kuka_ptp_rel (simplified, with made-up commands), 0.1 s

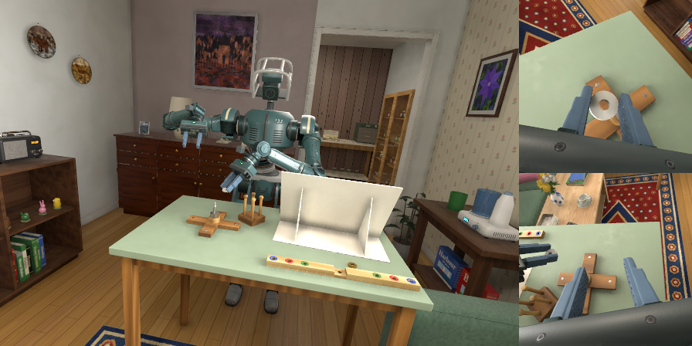R joints 73 79 -57 133 -113 65 43, 465 -267 1093, 74 20 -64, 25 -97 -1, 44. L joints 55 9 -54 91 -141 70 16, 560 -80 959, 50 -51 -70, -71 -71 0, 32. Torso joints 386. Base. Camera 1493 161 1264, -96 -12 -24, -15 99 9

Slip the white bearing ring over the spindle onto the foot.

L: PTP_REL {A1 -1.27, A2 -1.44, A3 -1.49, A4 -0.87, A5 -2.30, A6 -1.21, A7 1.26}
L: GRIP(0.0)
